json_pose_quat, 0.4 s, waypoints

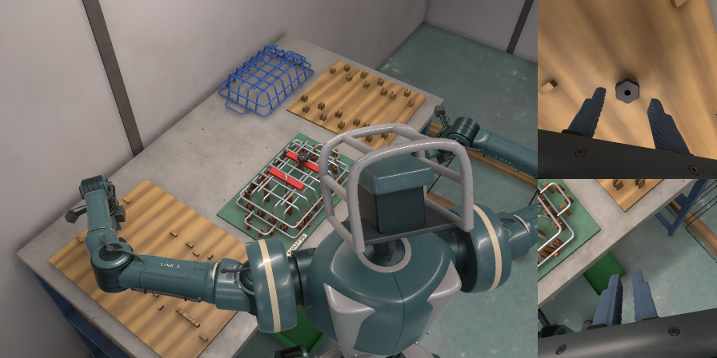R 457 -299 184, 48 13 -87, 25 -97 0, 14. L 449 582 62, 0 -1 -100, 100 -6 0, 51. Base. Camera -456 284 1290, 64 -10 -77, -19 -98 -3
{"right": {"position": [0.457, -0.299, 0.184], "rotation": [0.035, -0.958, -0.124, -0.257], "gripper": 0.014}, "left": {"position": [0.449, 0.582, 0.062], "rotation": [0.002, 0.729, 0.684, -0.002], "gripper": 0.051}, "base": [0.000, 0.000, 0.000]}

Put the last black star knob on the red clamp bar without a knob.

{"left": {"position": [0.449, 0.582, 0.053], "gripper": 0.052}}
